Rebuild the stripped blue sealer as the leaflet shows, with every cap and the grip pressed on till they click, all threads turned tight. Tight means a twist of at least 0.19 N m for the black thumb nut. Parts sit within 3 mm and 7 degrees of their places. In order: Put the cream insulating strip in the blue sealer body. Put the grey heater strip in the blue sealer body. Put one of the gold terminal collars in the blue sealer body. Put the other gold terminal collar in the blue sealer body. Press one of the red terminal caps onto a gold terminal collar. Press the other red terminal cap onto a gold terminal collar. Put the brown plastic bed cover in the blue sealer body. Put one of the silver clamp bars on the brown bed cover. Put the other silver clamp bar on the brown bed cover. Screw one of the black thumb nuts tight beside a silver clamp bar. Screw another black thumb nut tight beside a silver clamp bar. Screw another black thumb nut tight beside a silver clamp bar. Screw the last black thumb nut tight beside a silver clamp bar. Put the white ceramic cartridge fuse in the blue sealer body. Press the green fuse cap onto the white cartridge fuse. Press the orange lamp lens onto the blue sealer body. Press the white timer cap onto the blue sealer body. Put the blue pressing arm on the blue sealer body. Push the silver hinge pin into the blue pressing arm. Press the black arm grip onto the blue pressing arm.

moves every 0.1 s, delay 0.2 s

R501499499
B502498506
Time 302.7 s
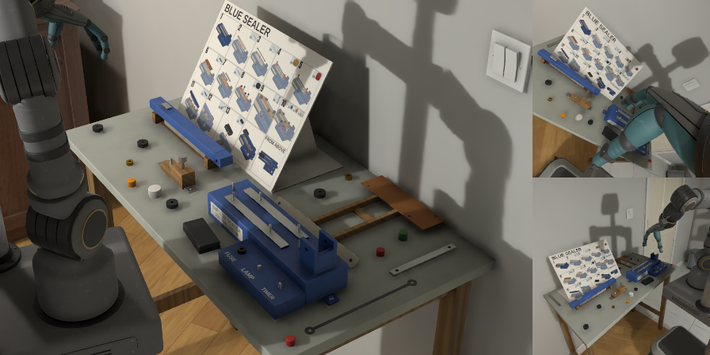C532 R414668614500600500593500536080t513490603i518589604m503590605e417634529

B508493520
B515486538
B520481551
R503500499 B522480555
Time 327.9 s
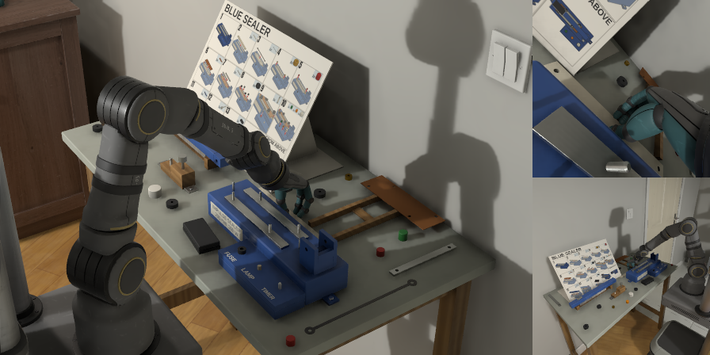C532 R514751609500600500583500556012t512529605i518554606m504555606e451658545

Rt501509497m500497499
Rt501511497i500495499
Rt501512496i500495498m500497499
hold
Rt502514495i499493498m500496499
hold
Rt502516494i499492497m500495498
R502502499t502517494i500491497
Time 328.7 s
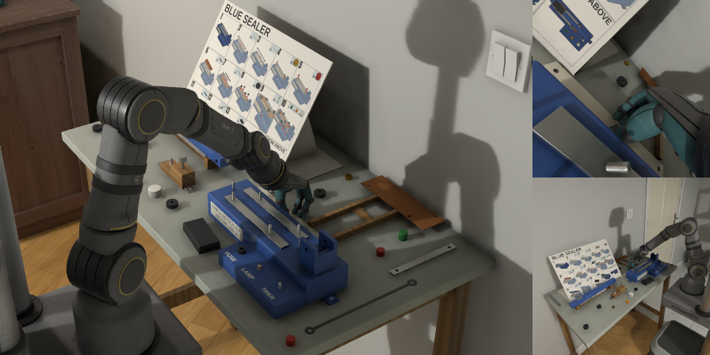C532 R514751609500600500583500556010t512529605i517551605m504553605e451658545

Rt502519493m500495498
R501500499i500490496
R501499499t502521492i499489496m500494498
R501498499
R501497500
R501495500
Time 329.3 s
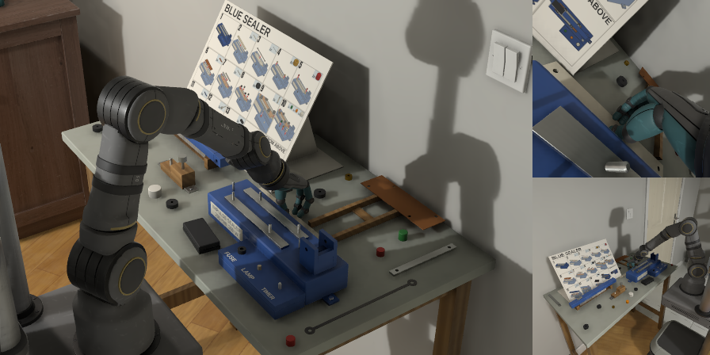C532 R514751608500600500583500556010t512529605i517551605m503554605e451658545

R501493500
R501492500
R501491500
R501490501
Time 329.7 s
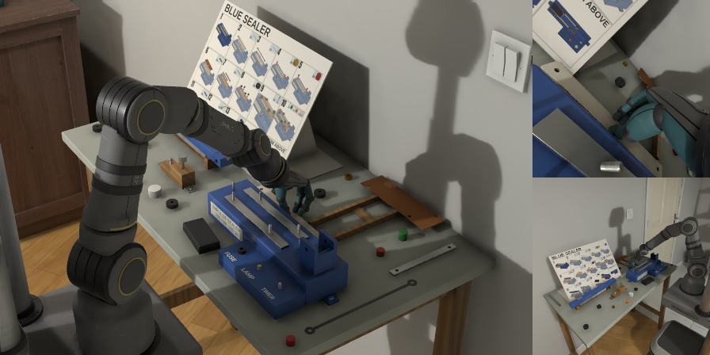C532 R514749608500600500583500555010t512529605i517551605m503554605e450658544

R502490501
hold
R501497500
hold
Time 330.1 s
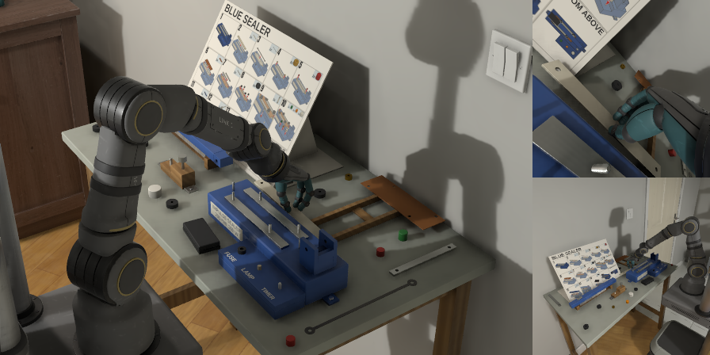C532 R514747609500600500583500555010t512530605i517551605m503554605e450658543

hold
R501489500
R501478500500499499500
R500463503500499498500
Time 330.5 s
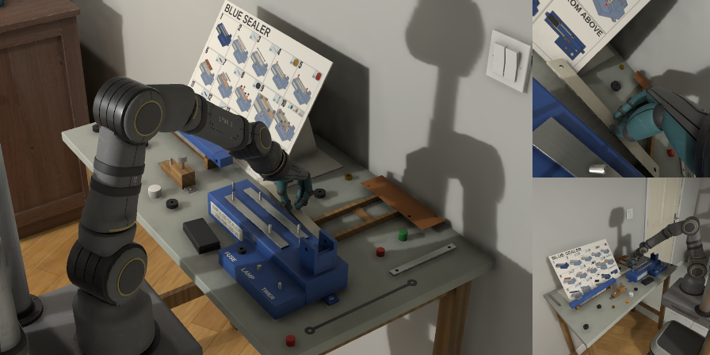C532 R514746609500600500583500555006t513532604i517554606m504547603e449657542

R498455507500498496500i500492497m500499500
R496455518500498496500
R496465522500498496500t500495503i501499501m500499502
R498480517m500499502
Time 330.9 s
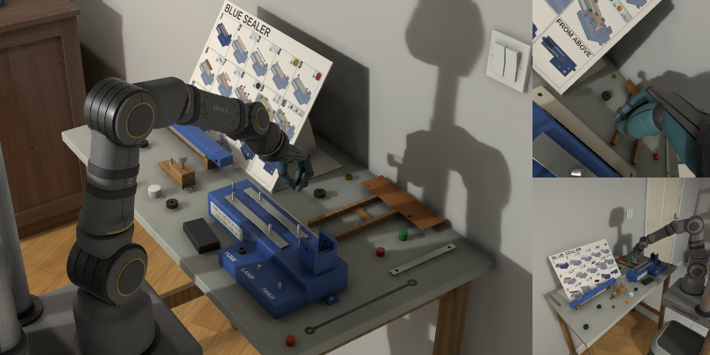C532 R514734610503600500582498557000t512541601i517547604m504547603e447656538

Rt500497503i500498501m500498502
R500498502i500496500m500496500
Ri500495500m500495500
Rt501505499i500496499m500498499
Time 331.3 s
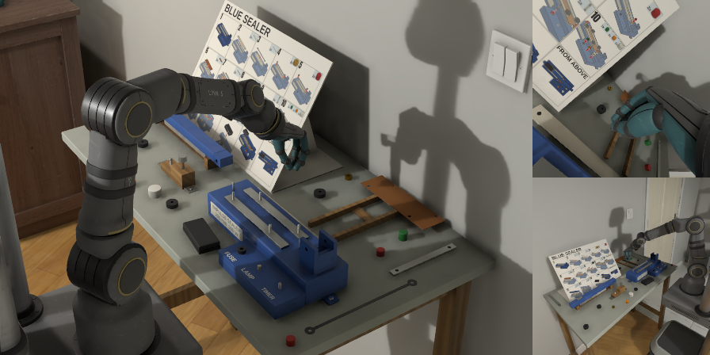C532 R513727615506600500582495558000t512537604i518547606m503546606e446656538

R501500499500500501500t502513495i499491496m500496498
R502502499501499504500t501509497i499494498
R503505498502499507500t501504499i499497499m500499500
R505509497503498512500t501503499
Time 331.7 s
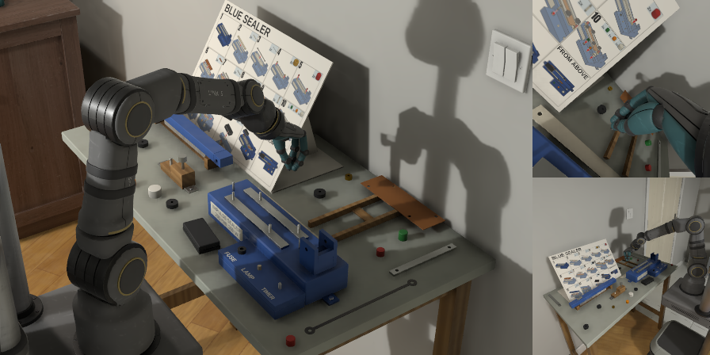C532 R513727616505600500582496558000t512538604i518544605m503543605e446656539

R505512497504497516500t501503499i500497499
R507515496505497519500
R507516496506496521500
R507516496506496522500
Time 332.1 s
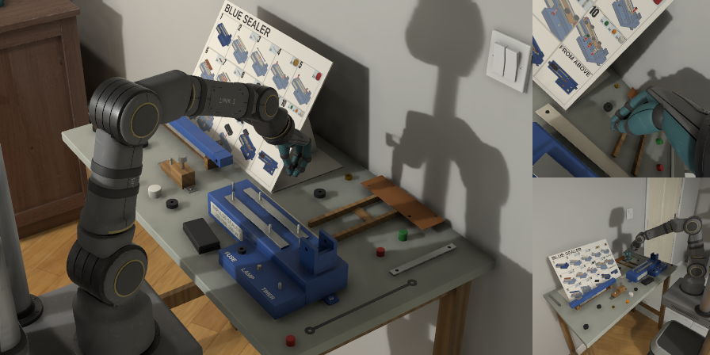C532 R514730615491599503580506560000t512537605i518544606m503543605e449657540

R507516497506496522500
R507516497506496522500
R507517497506496523500
R506517496507496523500
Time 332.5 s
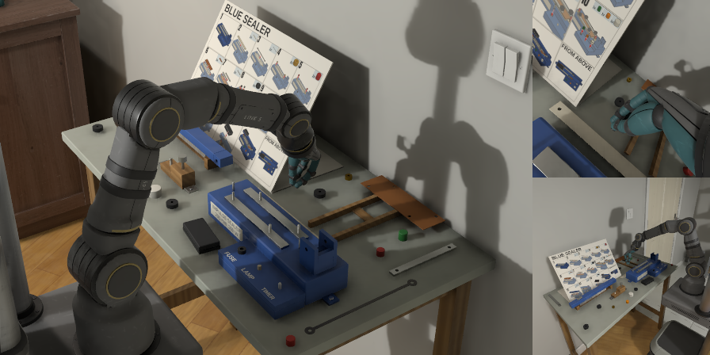C532 R515736614466593508574522564000t512537605i518544606m503543605e457659542

R506516496507496522500t501503499i500498499
R505514496506497520500
R504513497505497517500
R503514498503498512500
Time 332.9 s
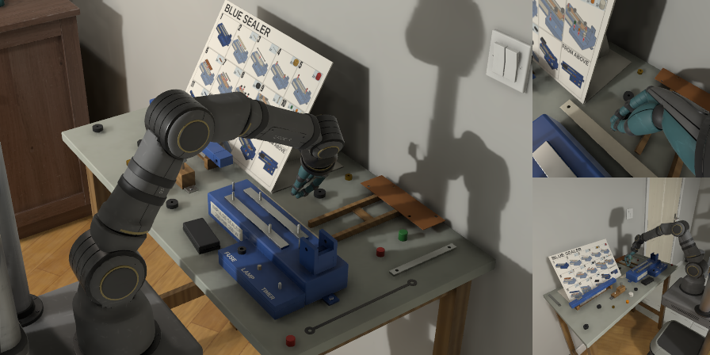C532 R516741613442580512563535569000t512537605i518544606m503543605e468665545

R502516497502499507500t501504499i499497499
R500517498
R498517497
R496514497
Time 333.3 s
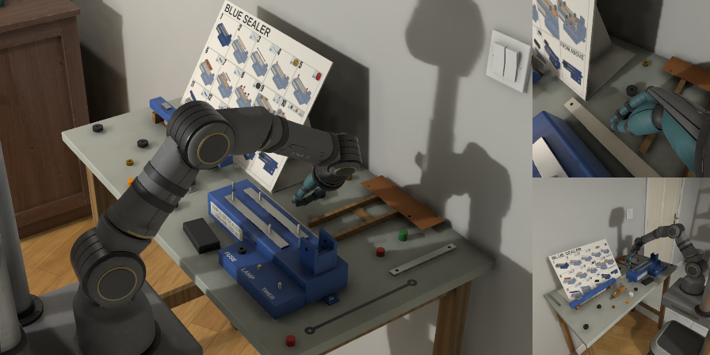C532 R517746612431571514556541572000t512537605i518545606m503543605e476670546

R494509496t501503498
R493505495i500497499
R492501494
R492500494
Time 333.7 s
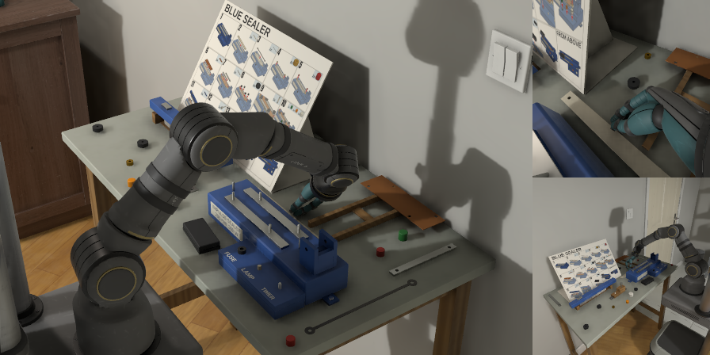C532 R515751611431571514556541572000t512537604i518545606m503543605e477671545

R492500494
R492500494
R493500495
R495500496
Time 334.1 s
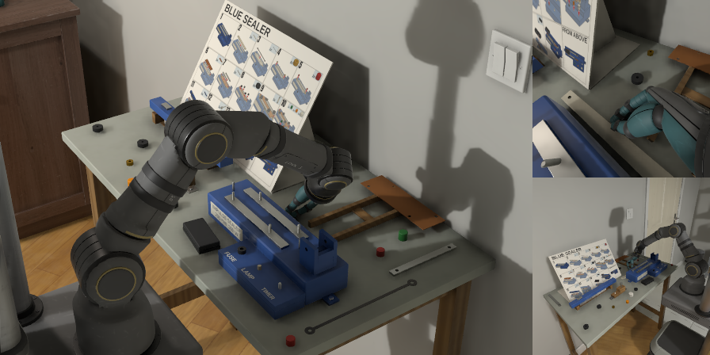C532 R513751609431571514556541572000t512537604i518544606m503543605e475669544

Rt501504499
Rt501505500i499497499
hold
Rt501505499
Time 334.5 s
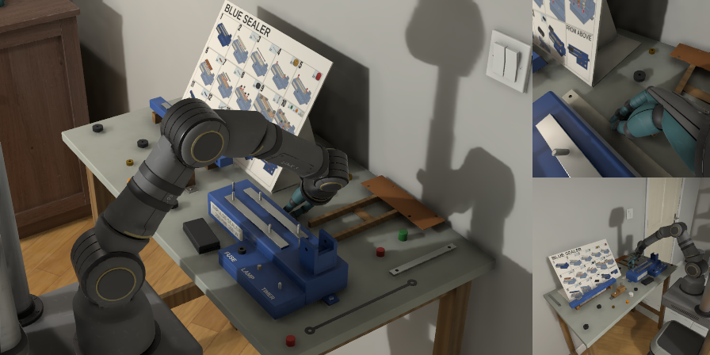C532 R511751608431571514556541572000t512537604i518544606m503543605e474668543

Ri500497499
Rt501504498
hold
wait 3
R500499499
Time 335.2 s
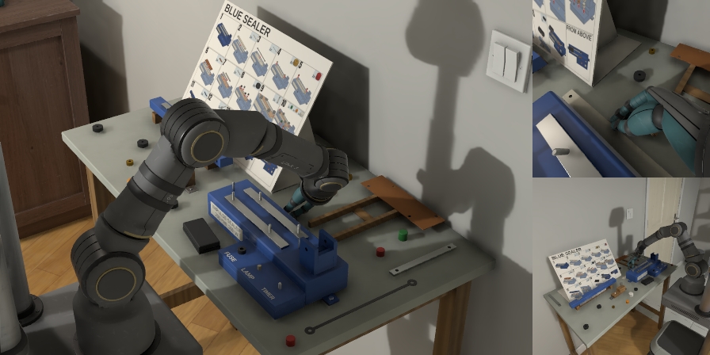C532 R511751608431571514556541572000t512538604i518545606m503543605e474668543

R502493498499500500500
R505487495497500499500m500498499
R509487488494500497500
R513492481490500495500t500503499
R516496472486499493500
R520498466483499491500
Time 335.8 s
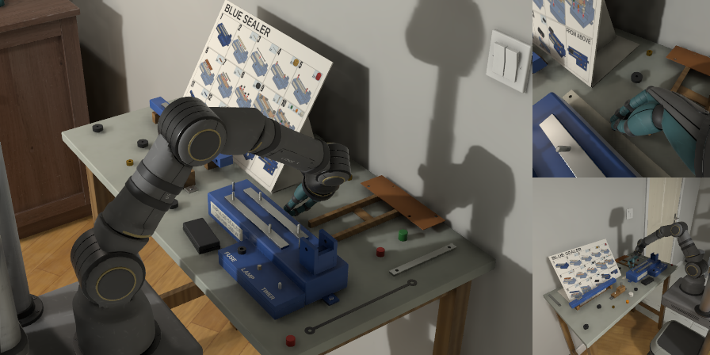C532 R512748606432572512557542571000t512538604i518545606m503543605e473667543

R522499462481499490500i500498499
R523499460480499490500
R523500460479499490500
R522500460479499490500
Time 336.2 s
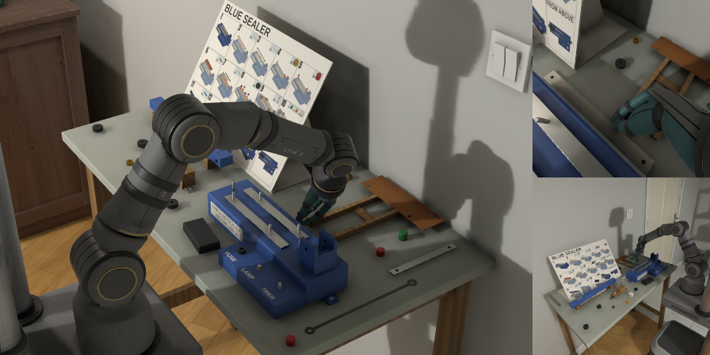C532 R519747595439579498561548563000t512538604i518544606m503543605e471666543

R519500465481499491500
R516501471484500492500i499497499
R511505480489500494500
R506508487
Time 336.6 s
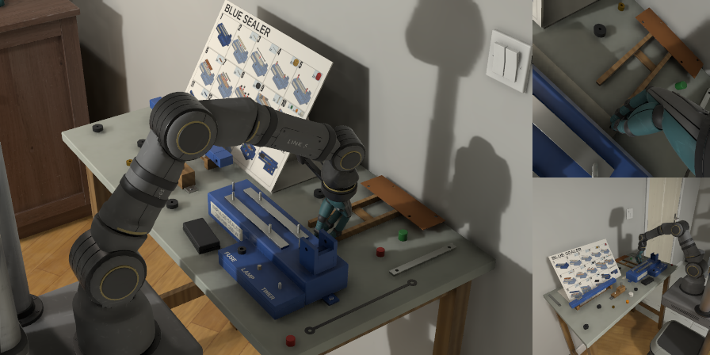C532 R527747580450583476567555550000t512538604i519545605m503543605e469665545

R501510494
R497509500
R495506505
R494503508
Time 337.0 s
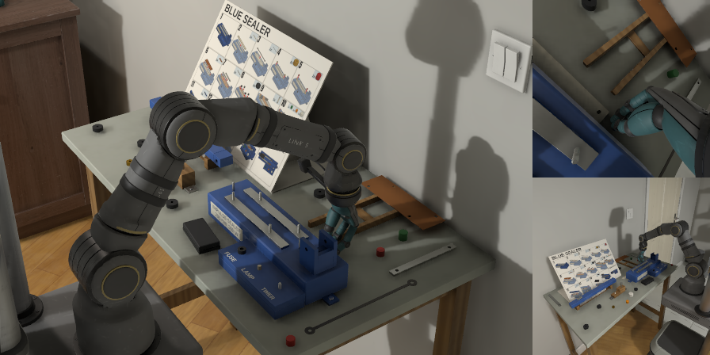C532 R529750576453583470569556546000t512538604i518545605m503543605e469666545

R492501513
R489500517
R487500520
R486500521
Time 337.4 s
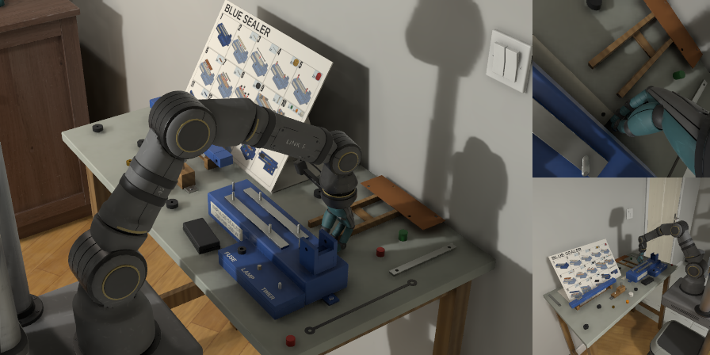C532 R527751578453583470569556546000t512538604i518545605m503543605e469666546

R486500521
R485500523500500500500
R483502527i500498499
R486502523
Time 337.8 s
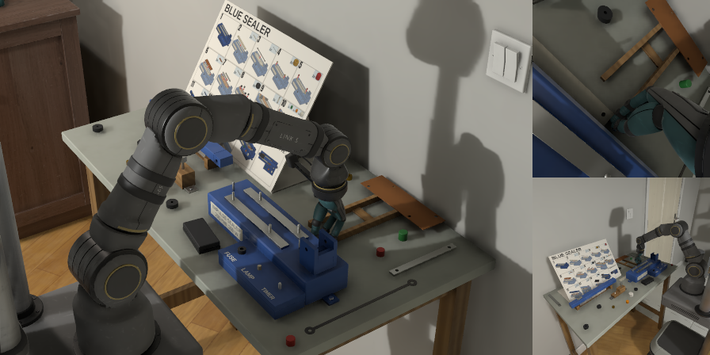C532 R524751584453583470570555545000t512537604i518545605m503541604e467665547

R486501521
R486500521t501503498
R485500521
R486501521
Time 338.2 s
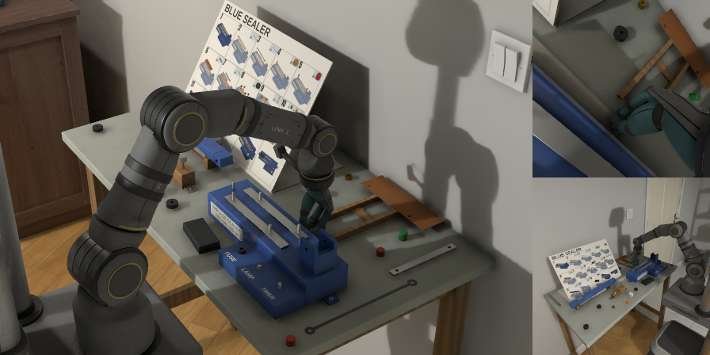C532 R517751593454583469569556546000t512537604i518543605m503542605e465666551

R488501518
R489501517i500499500
R494501510
hold
